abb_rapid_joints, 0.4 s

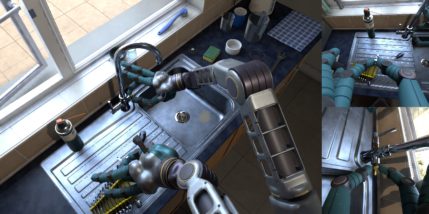R joints 61 39 -14 85 91 60 -115, 589 -887 218, 90 0 -43, 39 -40 83, 19, tips 0 -25 232, 37 163 208, 0 22 235, -37 164 207. L joints -51 39 11 104 104 -32 -16, 558 -456 442, 57 -41 -71, -65 -75 -9, 0, tips 0 15 231, 37 -124 232, 0 -10 233, -37 -124 232. Torso joints 74. Camera 440 -134 1301, 1 -53 -85, -100 0 -1
T_ROB_R: MoveAbsJ [61.3,39.2,-13.8,85.5,90.7,60.1,-115.2], vmax, fine, tool0;
T_ROB_R: g_MoveTo 18.6;
T_ROB_R: Set_thumb [0.0,-24.6,231.8];
T_ROB_R: Set_index [36.8,163.3,207.5];
T_ROB_R: Set_middle [0.0,22.3,235.0];
T_ROB_R: Set_ring [-36.8,164.4,206.6];
T_ROB_L: MoveAbsJ [-51.0,38.6,10.8,103.8,104.5,-31.8,-16.5], vmax, fine, tool0;
T_ROB_L: g_MoveTo 0.0;
T_ROB_L: Set_thumb [0.0,15.0,230.9];
T_ROB_L: Set_index [36.8,-123.8,231.8];
T_ROB_L: Set_middle [0.0,-9.6,233.1];
T_ROB_L: Set_ring [-36.8,-124.3,232.4];
Set_torso [74.3];

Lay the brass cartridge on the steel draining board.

T_ROB_R: g_MoveTo 0.0;
T_ROB_R: Set_thumb [0.0,-14.2,228.0];
T_ROB_R: Set_index [36.9,156.4,213.5];
T_ROB_R: Set_middle [0.0,4.3,228.0];
T_ROB_R: Set_ring [-36.9,156.4,213.6];
T_ROB_L: MoveAbsJ [-51.1,38.6,10.7,103.9,104.3,-31.7,-16.3], vmax, fine, tool0;
T_ROB_L: Set_thumb [0.0,-0.2,224.6];
T_ROB_L: Set_middle [0.0,17.3,219.2];
T_ROB_L: Set_ring [-36.9,-124.0,232.5];
